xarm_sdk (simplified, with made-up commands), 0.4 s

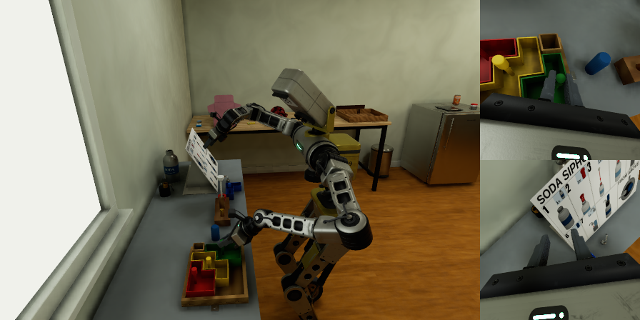R 520 -210 287, 56 -37 -74, -54 -84 0, 40. L 455 278 68, 71 -28 -65, -37 -93 0, 17. Base. Camera 412 1121 735, -3 -93 -37, -100 5 -3
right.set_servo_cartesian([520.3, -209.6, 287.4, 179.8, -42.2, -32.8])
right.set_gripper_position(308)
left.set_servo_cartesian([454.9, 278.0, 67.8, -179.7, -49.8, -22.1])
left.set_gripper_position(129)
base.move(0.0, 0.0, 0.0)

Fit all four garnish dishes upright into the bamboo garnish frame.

right.set_servo_cartesian([520.5, -209.5, 287.3, 179.8, -42.1, -32.8])
left.set_servo_cartesian([455.0, 278.0, 66.8, -179.7, -49.8, -22.1])
left.set_gripper_position(214)
